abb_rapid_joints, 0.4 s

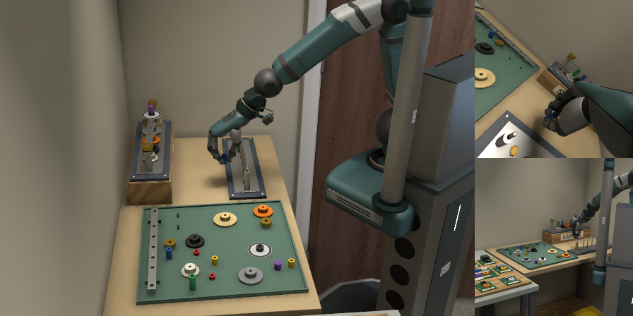R joints -53 3 127 14 1, 329 381 887, 0 1 -100, 61 79 0, 5, tips 16 36 124, 24 56 125, 6 57 126. Torso joints 470. Base. Camera -689 1231 1641, 65 -57 -49, -66 -75 0
MoveAbsJ [-52.9,2.7,126.6,13.5,0.6], vmax, fine, tool0;
g_MoveTo 5.3;
Set_thumb [15.6,36.3,124.0];
Set_index [24.1,56.0,125.4];
Set_middle [6.0,57.2,125.8];
Set_torso [470.1];
Set_base [0.0,0.0,0.0];

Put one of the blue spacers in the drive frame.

MoveAbsJ [-41.2,-4.0,130.4,16.6,0.0], vmax, fine, tool0;
g_MoveTo 0.0;
Set_thumb [15.5,41.5,122.4];
Set_index [23.4,53.4,124.9];
Set_middle [6.7,55.0,124.5];
